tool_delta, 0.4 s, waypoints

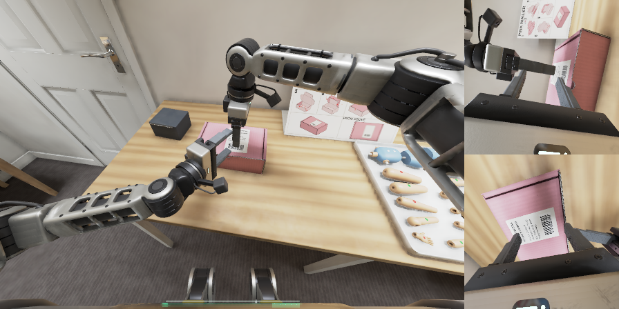R 21 320 373, -1 100 0, -20 0 -98, 86. L -15 303 309, 57 9 82, -5 100 -8, 60. Base. Head 0 49. Camera 1246, 0 75 66, 100 0 0

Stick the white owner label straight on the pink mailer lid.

R552508464499501498524 L404481499498512502540 B500500500 E501500
